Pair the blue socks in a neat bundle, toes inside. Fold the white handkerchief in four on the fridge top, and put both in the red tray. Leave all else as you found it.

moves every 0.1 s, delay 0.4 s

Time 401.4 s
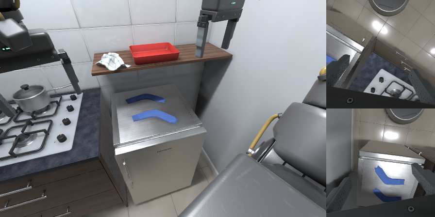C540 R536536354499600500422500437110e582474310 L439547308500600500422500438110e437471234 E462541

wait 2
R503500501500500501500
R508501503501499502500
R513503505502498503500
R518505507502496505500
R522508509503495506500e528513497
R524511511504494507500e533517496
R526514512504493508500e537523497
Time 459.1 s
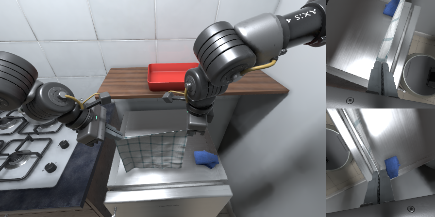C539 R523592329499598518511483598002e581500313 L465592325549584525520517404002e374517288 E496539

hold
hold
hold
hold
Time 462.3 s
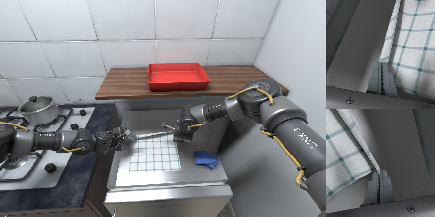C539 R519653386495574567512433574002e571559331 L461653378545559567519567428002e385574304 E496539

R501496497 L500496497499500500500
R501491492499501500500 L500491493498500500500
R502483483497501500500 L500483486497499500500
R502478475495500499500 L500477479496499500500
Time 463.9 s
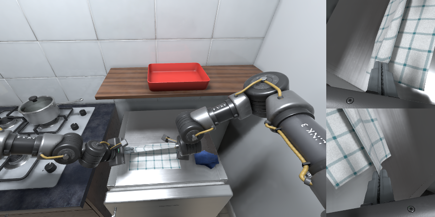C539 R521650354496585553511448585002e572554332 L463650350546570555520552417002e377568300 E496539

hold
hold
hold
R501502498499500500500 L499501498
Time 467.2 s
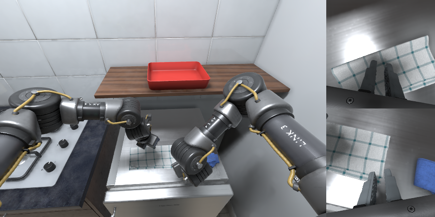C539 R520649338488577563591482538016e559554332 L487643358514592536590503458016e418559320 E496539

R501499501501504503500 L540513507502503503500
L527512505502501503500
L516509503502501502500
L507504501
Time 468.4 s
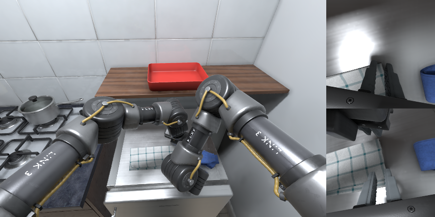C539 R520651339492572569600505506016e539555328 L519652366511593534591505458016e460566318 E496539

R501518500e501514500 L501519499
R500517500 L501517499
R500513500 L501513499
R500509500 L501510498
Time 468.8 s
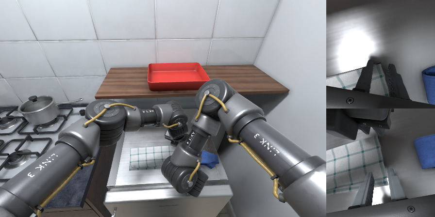C539 R520655339492572569600505506026e539558328 L520656366511593534591505458026e461568318 E496539

L500504500
hold
hold
R499504500499501500494 L499505501500500500494
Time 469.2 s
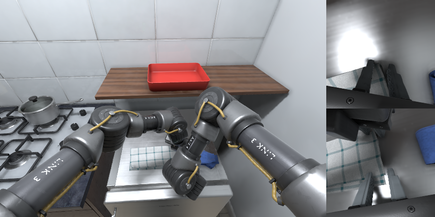C539 R520661339492571570600505506026e540564328 L520662365510593534591505458025e463573317 E496539

R497504499 L497505501
R496504499 L495505502499500501494
R493504500498500501494 L495505503499500501494
R492504500 L495505503499500500494
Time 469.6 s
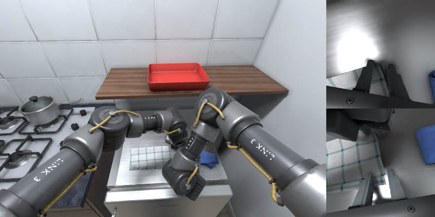C538 R520661339492571570600505506026e540564328 L520662366511593535591505458026e463573317 E496539

R494504500499500501495 L495505503499500500495
R496504500 L495505503499500500497
R497504500499500500497 L496505503500500500497
L497505502
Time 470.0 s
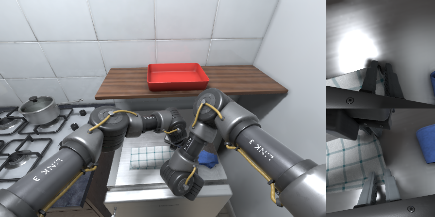C538 R519661339493571570600505505014e538564328 L519662366510593535591506458010e462573317 E496539

R499504499498500500497
R500504499
R500502499 L497503502499500500497
R499495499499500499500 L496496502
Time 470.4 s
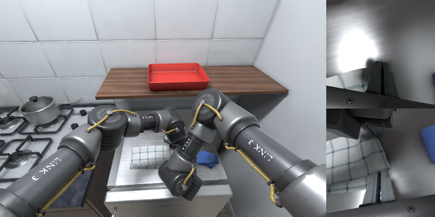C538 R518661339493571570600505505004e537565328 L518662367511593535591505458002e461573318 E496539

R497486499499500498500 L495487502499500499500
R493476499499500497504 L492477502499500498504
R490473498500500497500 L489473500499500497500
R492481497 L491480500
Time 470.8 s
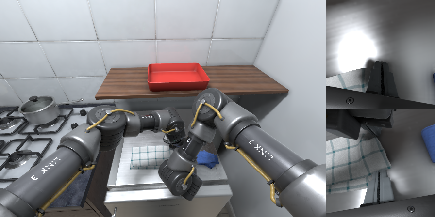C539 R517661339493571570600505505002e538564328 L518662366511593534591505458002e460573317 E496539

L496491501
hold
hold
R500500499
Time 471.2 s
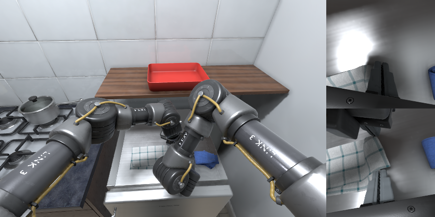C539 R515653339495572570600502506002e534557327 L515654366514594533591502458002e454568319 E496539

hold
hold
hold
hold
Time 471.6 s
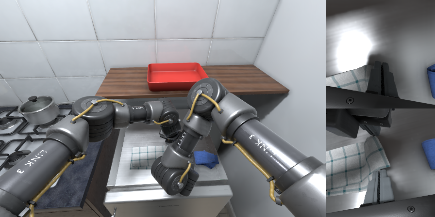C539 R514652338495571570600502505002e532556326 L514653366514594532591501458002e452566319 E496539

R497496499499499500500 L496496502500497500500
R492492498500498500500 L491492502500494501500
R485486498500496500500e493486498 L484486502500489501500
R479482498500495500500e491481496 L478482502499485501500
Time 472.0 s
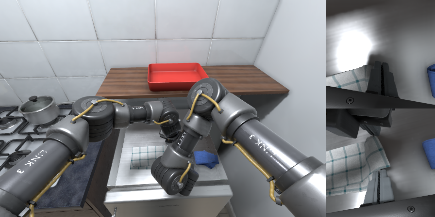C539 R514652339495571570600502505002e533556326 L515653366514594532591501458002e453566320 E496539

R474480499500495500500 L472481502498482500500
R469483498500494500500 L469483502498482500500
R466486498500494500500 L466485502498481500500
R464489498501494499500 L464488502498481500500e480487502
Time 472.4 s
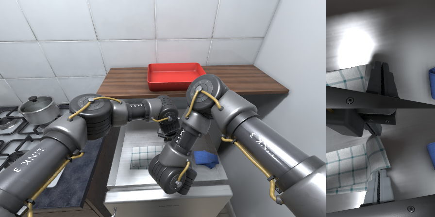C539 R510648339493571570600502509002e531553326 L510649366510594533595502468002e452565320 E496539

R464495498501494499500 L463493501498481500500e481484502
R463501497500493500500 L462497501498481500500e483483502
R466509497500494500500 L463505500497481499500e483494502
R467513499500494500500 L464509502498481499500e482502501
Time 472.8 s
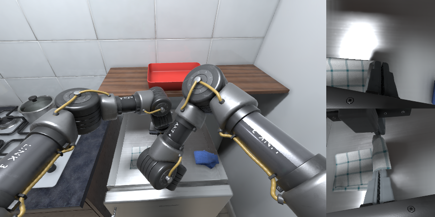C539 R498641338488571570599501516002e528546324 L498643366502595531600501492002e445561321 E496539

R470517498500494500500e493522499 L466516501498482500500e484510499
R473518498500495501500e501527500 L468519501498483500500
R478518498500496501500e505531502 L471520500498485500500
R482518498500496501500e507530502 L475520500499487500500
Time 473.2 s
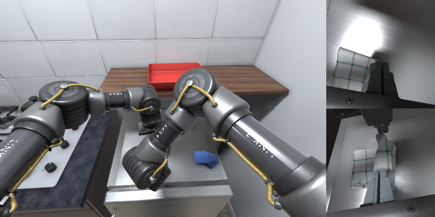C539 R484643338483570569597500524002e523548321 L483643366495596527598500518002e437556322 E496539

R486515498e505524501 L481516501500490500500
R490509498500498500500e504517501 L488510501500493499500
R495504498e504511501 L494504501
Re503505501
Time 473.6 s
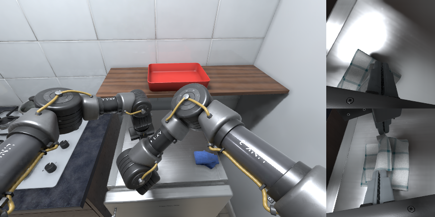C539 R474650338479570568595500530002e522558321 L472651366490597522592501539002e431561322 E496539

L499499501
hold
R500500498
hold
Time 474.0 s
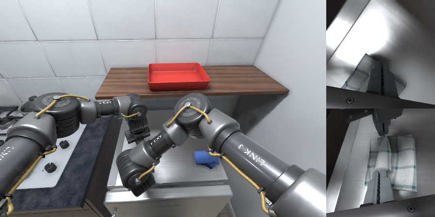C539 R471654338477569568595500532002e523565321 L467655366489597520589500546002e428564321 E496539

hold
hold
R498501498 L499500501501499500500
R496503498499499500500e503507500 L497502501500498500500
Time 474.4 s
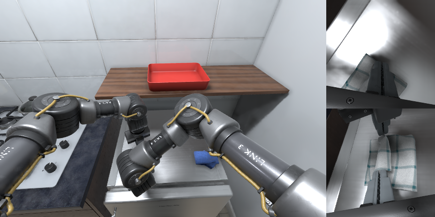C539 R470654338477569568595500532002e524566321 L467655366489597520589500546002e428564321 E496539

R493506498e505513501 L494504501500496500500
R491509499500498500500e504515500 L492506501500495500500
R490510499e501513499 L491507501500494500500
R491509498500498501500e502512498 L491507500500494500500
R492507498e503511499 L493505500500496500500
R495505499e505511500 L495503500500497500500
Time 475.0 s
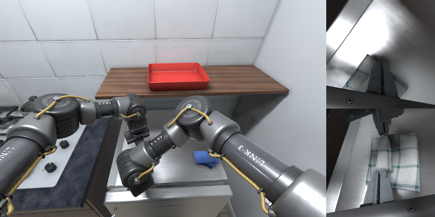C539 R469655338477570568594500533002e524568322 L466656366489597520587500549002e428565321 E496539

R498503499
hold
R499500499500499500500
hold
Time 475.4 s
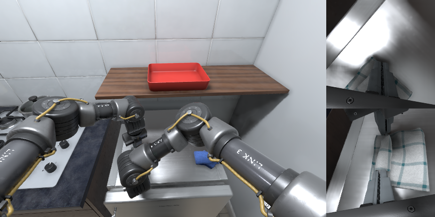C539 R466658338475569568594500535002e525573321 L463659365488598518584501554002e427567321 E496539

hold
hold
R499500499499499500520 L499500501501500500520
R497499498e504504501 L498500500
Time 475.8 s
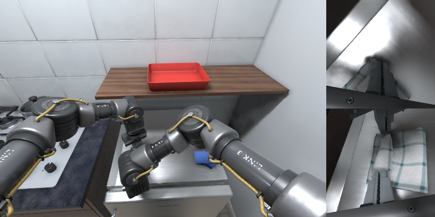C539 R465659338474569568594500535002e526575321 L462659365487598518583501556002e426568321 E496539

R494497498500497500500e506506501 L495499500
R491495499500495500500e506501502 L494498499
R490487500500494500500e508497504 L492494500
R494480500499494500500e513496505 L491490499
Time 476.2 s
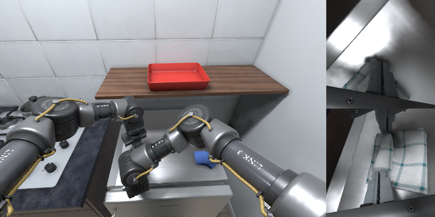C539 R464659338474569567593500536006e526575321 L462659365487597519583500556007e426568321 E496539

R507474499498493499500e522489511 L491485499e491485499
R523471498497492498500e530478514 L492480499e493478500
R541471497494491496500 L495480500e495481501
R555475497492490495500 L498485499500501500500e495488500
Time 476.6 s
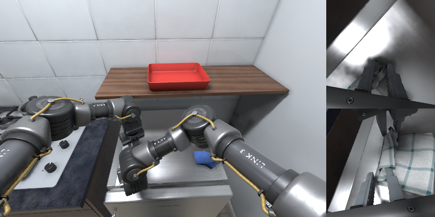C539 R461656337470570565591500542022e528576322 L459658365487597519583500556022e424567320 E496539

R563478498492489494500 L500492496501505500500e494493500
R565481499491487493500 L502496493503510500500
R565487502491483491500 L504499488505518499500
R565492505491479490500 L505499483508525499500
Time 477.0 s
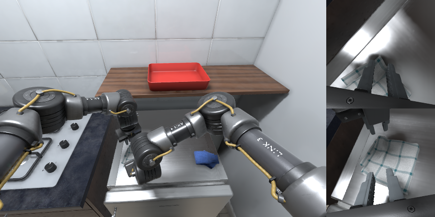C539 R469646336466573559586499551022e541568328 L456651365487597519583500556022e420560320 E496539

R567496509491475488500 L506498479510530499500
R567499511492473487500 L508497478510532499500e464504490
R568501513492472486500 L508497478510533499500e464506488
R566502513492472486500 L508498478510533499500
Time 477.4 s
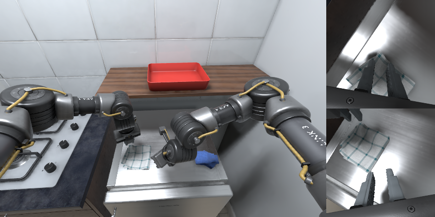C539 R498638337464584541572498569022e572557332 L457649362492596526592497539022e415557319 E496539

R564502513492474488500 L507498476510533499500
R559505510493479490500 L508498476510533499500
R549510507496486493500 L508498477510532499500
R539514504498492496500e515500491 L508498478509530499500
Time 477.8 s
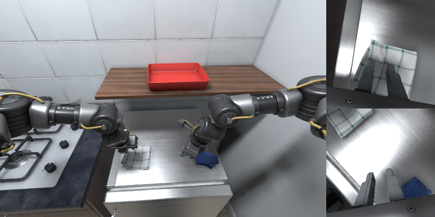C539 R525637342470594518541496591022e602553325 L460648353508591540600494494022e401558315 E496539

R527513502 L505498483507523499500
R517509501 L504499488505516499500
R509505501 L502499494503508499500
hold
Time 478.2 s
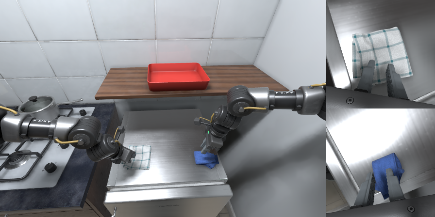C539 R548640346478598503516500599022e613550319 L464647343528585544587497450022e388562308 E496539

hold
hold
hold
R499501499500500500540 L498501501500501500540
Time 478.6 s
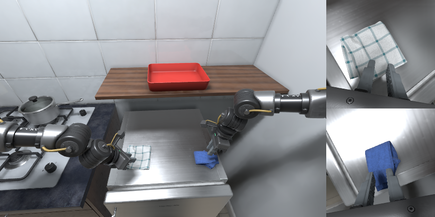C539 R554644346479598503514500599022e617551316 L465646339538582543575500434022e380565303 E496539

R499502500500500500540 L496502502500502500540
R499503500500500500540 L493503503500503500540
R499504500500500500540 L490504504500504500540
R499505499500500500540 L488505505500504500540
R499506499500500500540 L488507505500505500539
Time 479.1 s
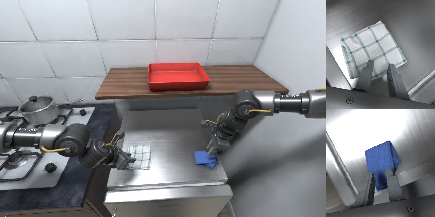C539 R554644346479598503514500599023e617551316 L465647339538582543575500434033e380565303 E496539

R499507500500500500537 L490509504500504500500e493503494
R500509500 L492513503500503500500e496505496
R500515500 L496517501500502500500
R500522500 L498520500
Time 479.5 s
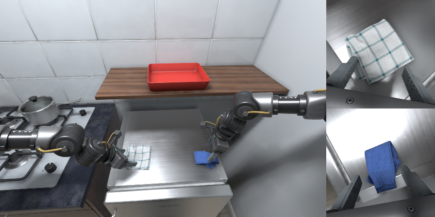C539 R554646346479598503514500599080e617552317 L461649341540582541571500430091e376566300 E496539

R500528500 L500521500
R500530500 L500520500
R500525500 L500515500
R500517500 L500510500
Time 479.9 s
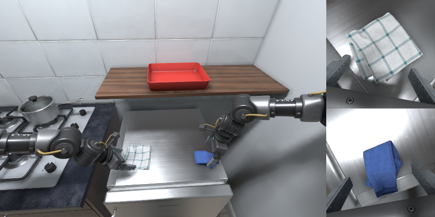C539 R553650346479598503514500599110e616554317 L458654342542582539568500427108e374568298 E496539

hold
R500502500 L500503499
hold
hold
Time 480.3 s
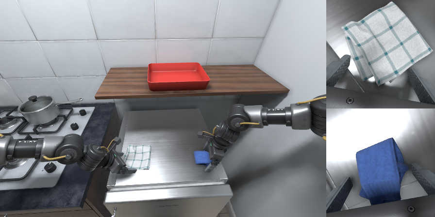C539 R553661346479598502514501599110e614562318 L458661342542582539568500427108e375574297 E496539

L500499499
L500494499
L499486500499498500500
L498481501499494500500
L496482504498486499500
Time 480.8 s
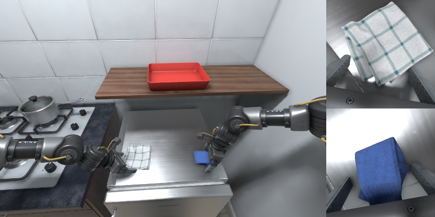C539 R553662346479598503514500599110e614563318 L458661342542582539568500427108e375575297 E496539

L495488505496479499500e507489508
L493494506495474499500e511492511
L491497505495471499500e515493513
L490498505495471499500e517494514
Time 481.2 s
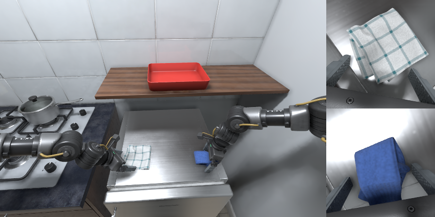C539 R553662346479598503514500599110e614563318 L457656342540582541572499431108e375572298 E496539

L491497505496472499500e519492516
L493499504497478499500
L496499502498485499500
L498500501498493500500
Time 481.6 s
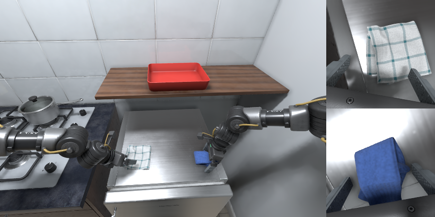C539 R553662346479598503514500599110e614563318 L455654344527584547590494457108e378569301 E496539

hold
hold
L500500499500500500500
hold
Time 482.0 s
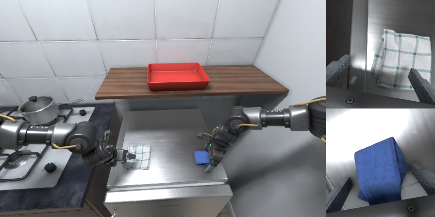C539 R553663346479598503514500599110e614563318 L452653346513586549599491489108e384567306 E496539

L500500500500500500460
L500501500500500500460
L500501500500500500460
L500500500500500500460
L500500500500500500460
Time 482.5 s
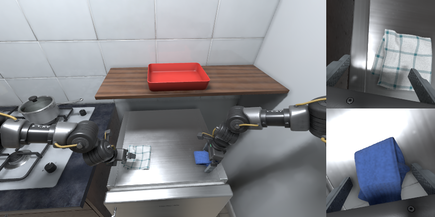C539 R553663346479598503514500599110e614563318 L452653346513586549599491489108e385566306 E496539

L500500500500500500470
hold
hold
hold
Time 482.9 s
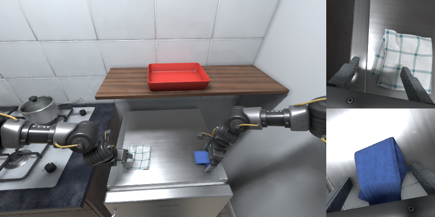C539 R553663346479598503514500599110e614563318 L452653346513586549599491489070e385566306 E496539

L500501499
L500503499
L500504500
L500506500
L500510500
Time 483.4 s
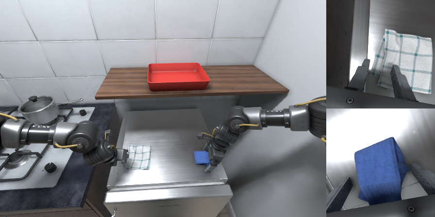C539 R553663346479598503514500599110e614563318 L452653346513586549599491489040e385566306 E496539

L500513500
L500515500
L500514500
L500511499
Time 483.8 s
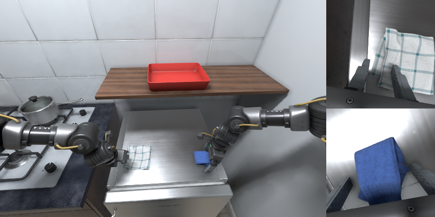C539 R553663346479598503514500599110e614563318 L452655346513586549599491490040e385568306 E496539

L499506500
R500501500
hold
hold
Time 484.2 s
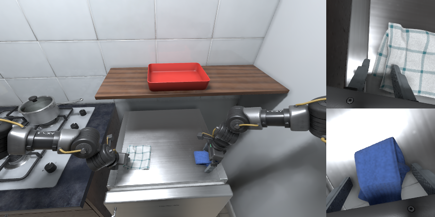C539 R553663346479598503514500599110e614563318 L452661346513587549599492489040e386572306 E496539

L501504499499500500494
L503504499
L505504499
R500501501500500500500 L508504499499500498494
L509504499
